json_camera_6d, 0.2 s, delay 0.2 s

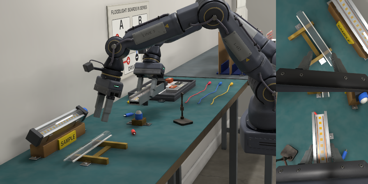R 27 7 1756, -17 94 -29, -92 -5 39, 42. L -118 76 1470, -24 97 6, -46 -17 87, 52. Base. Camera 1409, -4 -97 -23
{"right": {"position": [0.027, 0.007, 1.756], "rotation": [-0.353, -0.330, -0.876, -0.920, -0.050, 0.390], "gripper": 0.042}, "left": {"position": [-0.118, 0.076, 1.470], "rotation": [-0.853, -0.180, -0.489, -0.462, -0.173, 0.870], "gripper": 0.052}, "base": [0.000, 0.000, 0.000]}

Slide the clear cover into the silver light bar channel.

{"right": {"position": [0.027, 0.007, 1.757], "rotation": [-0.353, -0.327, -0.877, -0.920, -0.050, 0.389], "gripper": 0.036}, "left": {"position": [-0.153, 0.117, 1.429], "rotation": [-0.422, -0.282, -0.862, -0.887, -0.068, 0.457], "gripper": 0.052}, "base": [0.000, 0.000, 0.000]}
